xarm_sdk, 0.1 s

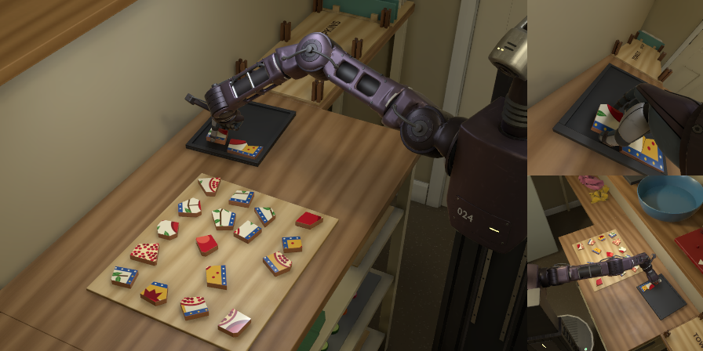R 103 -748 48, 10 -28 -95, -95 -32 0, 28, tips 13 13 105, 13 67 105, 5 38 52, -9 35 47, -18 35 43. Base. Camera 1179 465 1138, -57 -56 -60, -70 71 1
arm.set_servo_cartesian([102.8, -747.8, 48.2, -179.7, -17.4, -71.6])
arm.set_gripper_position(290)
arm.move_thumb(13.0, 12.5, 104.8)
arm.move_index(13.0, 67.4, 105.5)
arm.move_middle(5.4, 37.9, 52.3)
arm.move_ring(-8.5, 35.1, 47.2)
arm.move_little(-18.1, 34.7, 42.9)
base.move(0.0, 0.0, 0.0)

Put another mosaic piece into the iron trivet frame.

arm.set_servo_cartesian([103.3, -744.5, 44.4, -180.4, -17.1, -71.5])
arm.set_gripper_position(128)
arm.move_thumb(13.8, 25.2, 103.3)
arm.move_index(14.0, 54.7, 104.0)
arm.move_middle(5.4, 37.4, 53.0)
arm.move_ring(-8.6, 35.3, 47.0)
arm.move_little(-17.8, 34.7, 42.9)
base.move(0.1, 0.0, 0.0)
